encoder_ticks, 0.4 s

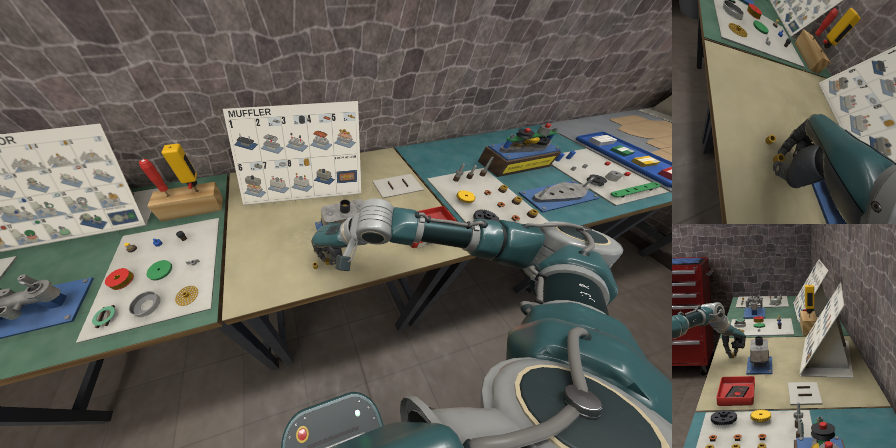R joints 56 60 -72 124 58 -53 20, 453 -94 23, 0 1 -100, 70 71 1, 1, tips 15 34 124, 16 57 125, 6 44 71, -10 40 63, -21 39 56. Torso joints 688. Base. Head -16 49. Camera 128 -26 547, 63 -18 -75, -28 -96 0
2683,2730,1231,3457,2709,1441,2274,1,15,34,124,16,57,125,6,44,71,-10,40,63,-21,39,56,688,0,0,2048,1865,2601

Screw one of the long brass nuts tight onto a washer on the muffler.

2761,2757,1267,3412,2932,1415,2049,0,16,49,119,18,45,121,6,44,67,-10,40,59,-21,39,54,688,0,0,2048,1866,2601
